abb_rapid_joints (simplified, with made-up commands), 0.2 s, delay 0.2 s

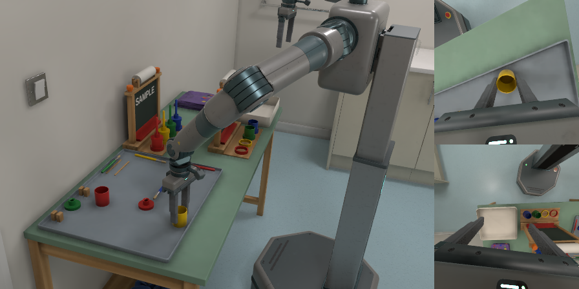R joints 105 75 -92 131 -79 97 -123, 423 -383 1190, 1 0 -100, 0 100 0, 128. L joints 68 79 -115 94 80 -43 16, 395 605 801, 0 0 -100, 8 100 0, 49. Torso joints 850. Base. Camera -208 1606 1671, 38 -80 -46, -89 -46 6
T_ROB_R: MoveAbsJ [105.0,74.8,-91.5,131.0,-79.0,97.1,-123.2], v10, fine, tool0;
T_ROB_R: g_MoveTo 128.0;
T_ROB_L: MoveAbsJ [67.7,78.7,-115.4,93.6,80.2,-43.4,15.7], v10, fine, tool0;
T_ROB_L: g_MoveTo 49.4;
Set_torso [849.5];
Set_base [0.0,0.0,0.0];

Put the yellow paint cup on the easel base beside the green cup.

T_ROB_L: MoveAbsJ [68.9,80.0,-114.7,95.2,80.0,-45.4,15.7], v40, fine, tool0;
T_ROB_L: g_MoveTo 46.4;
Set_base [0.1,-0.2,0.0];
